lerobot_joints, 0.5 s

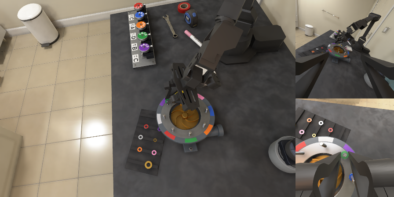R joints 57 6 114 -31 48 -118, 345 -179 887, 45 0 -89, 20 -98 10, 15. L joints 29 -13 138 98 57 76, 274 158 1019, 4 -98 -21, -93 -12 34, 66. Camera 357 120 1438, 10 -49 -87, -99 2 -12
{"right_j1.pos": 56.5, "right_j2.pos": 6.0, "right_j3.pos": 114.3, "right_j4.pos": -30.5, "right_j5.pos": 48.3, "right_j6.pos": -118.0, "right_grip.pos": 22, "left_j1.pos": 28.8, "left_j2.pos": -13.4, "left_j3.pos": 138.3, "left_j4.pos": 98.0, "left_j5.pos": 57.5, "left_j6.pos": 76.5, "left_grip.pos": 100}

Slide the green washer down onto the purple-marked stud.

{"right_j1.pos": 56.7, "right_j2.pos": 6.5, "right_j3.pos": 114.2, "right_j4.pos": -30.7, "right_j5.pos": 49.0, "right_j6.pos": -118.0, "right_grip.pos": 15, "left_j1.pos": 28.8, "left_j2.pos": -13.4, "left_j3.pos": 138.3, "left_j4.pos": 98.0, "left_j5.pos": 57.5, "left_j6.pos": 76.5, "left_grip.pos": 100}
